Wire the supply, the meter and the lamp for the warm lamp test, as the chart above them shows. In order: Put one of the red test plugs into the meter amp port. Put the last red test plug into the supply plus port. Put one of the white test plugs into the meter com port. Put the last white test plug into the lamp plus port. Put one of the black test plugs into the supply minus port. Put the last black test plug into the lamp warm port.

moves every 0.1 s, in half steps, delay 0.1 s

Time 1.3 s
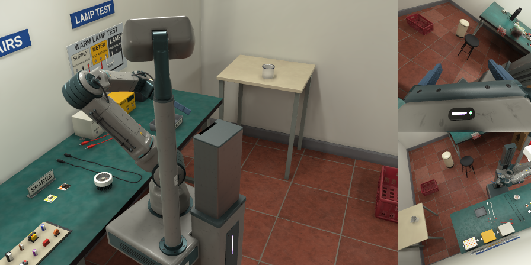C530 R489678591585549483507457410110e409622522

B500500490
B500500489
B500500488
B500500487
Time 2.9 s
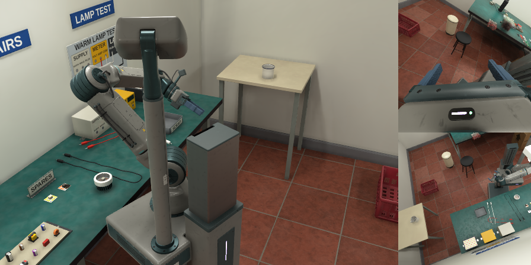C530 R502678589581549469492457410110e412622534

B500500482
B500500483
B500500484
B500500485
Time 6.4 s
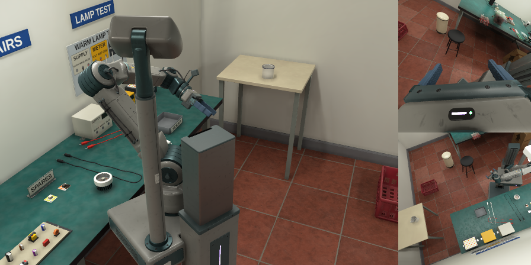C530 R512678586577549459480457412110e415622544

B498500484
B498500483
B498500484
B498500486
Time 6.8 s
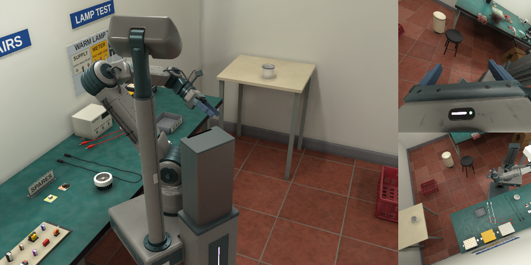C530 R515678584575549456477457413110e417622546

B498500489
B499500493
hold
hold
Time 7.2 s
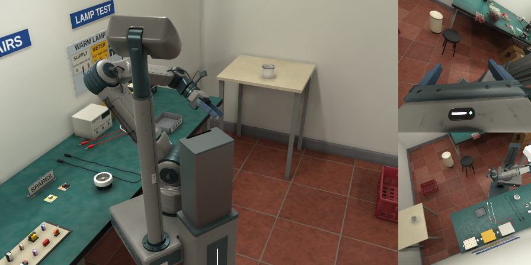C530 R518678582573549453474457414110e419622547

hold
B500500500
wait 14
B496500500
B486500500
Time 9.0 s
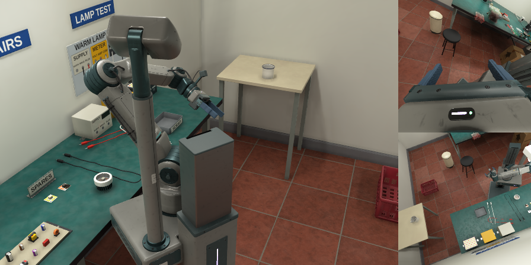C530 R518678582573549453473457414110e419622547

B477500500
B477500501
B488500500
B498500495
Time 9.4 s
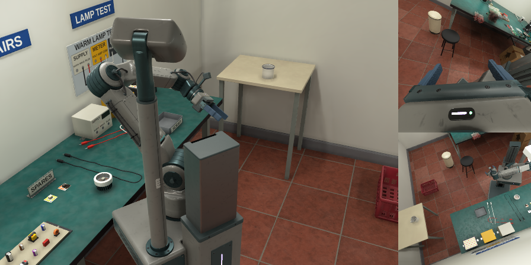C530 R523678575573550453473457414110e423622541

B502500486
B501500474
B500500464
B500500455
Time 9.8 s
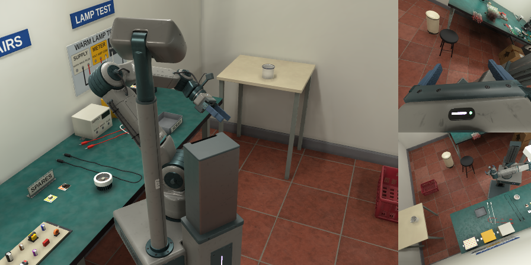C530 R524678575572549451472457414110e424622543

B500500447
R503500499 B500500440
B500500433
B500500428
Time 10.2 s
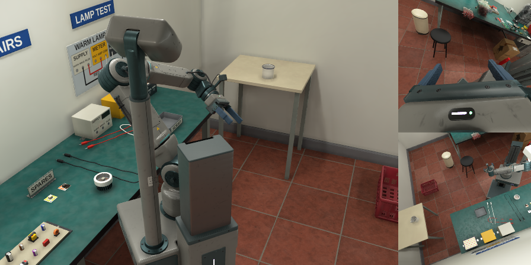C530 R533678569565549442460457419110e431622552

B500500423
B500500419
B500500416
B500500415
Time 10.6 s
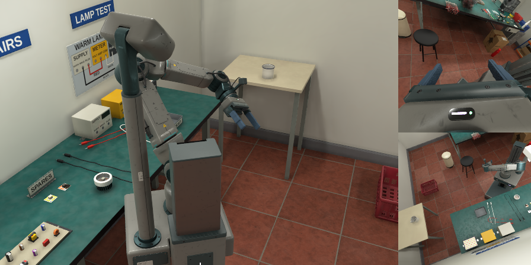C530 R546678558551549430444457429110e443622563

B500500415
B500500416
B500500418
B500500423
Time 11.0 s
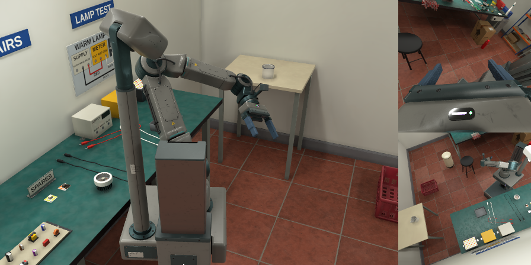C530 R559678540530549418427457447110e458622572

B500500428
B500500434
B500500440
B500500448
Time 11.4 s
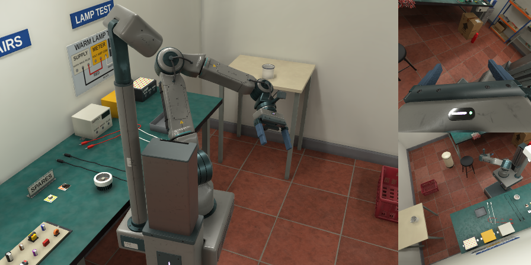C530 R564678524512549414417457464110e473622577

B500500457
B500500466
B500500476
R499500502 B500500486
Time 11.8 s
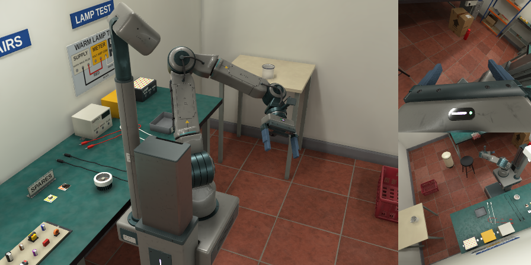C530 R566678514501549413413457475110e483622578

B501500495
B505500500
B513500501
B522500501
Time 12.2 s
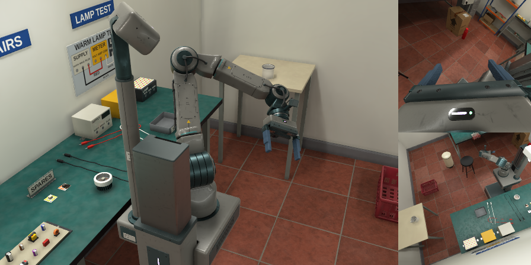C530 R567678512498549413412457477110e485622579

B531500500
B539500500
B546500500
B553500500
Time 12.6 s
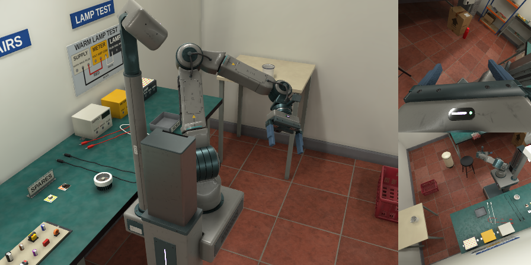C530 R572678523498549413412457477110e490622590

B559500500
B563500500
B567500500
B570500500
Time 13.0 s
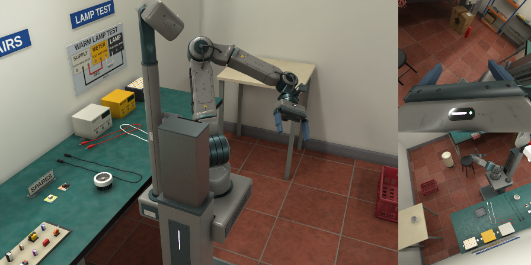C530 R583678545498549413413457477110e501622611

B573500500
B573500500
B573500500
B572500500
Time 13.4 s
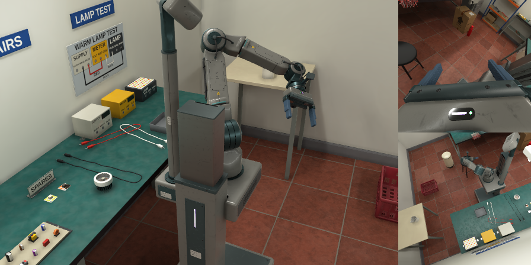C530 R594678568498549413413457477110e514622638

B570500500
B567500500
B563500500
B558500500
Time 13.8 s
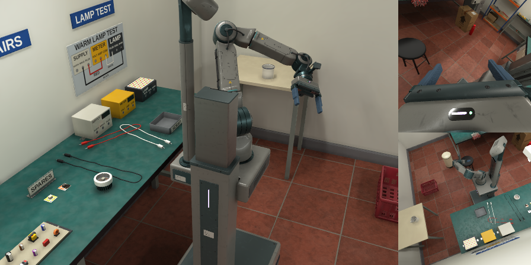C530 R609678598498549413413457477110e528622665

B551500500
B544500500
B537500500
B530500500
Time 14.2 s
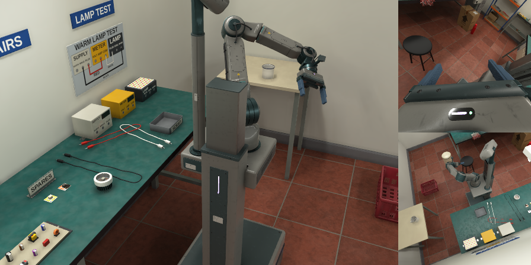C530 R618678617498549413413457477110e537622685

B522500500
B513500500
B504500501
B500500505
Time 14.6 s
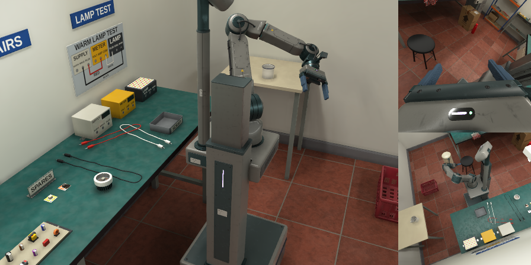C530 R623678627498549413413457477110e542622694

B499500512
B500500521
B500500530
B500500538
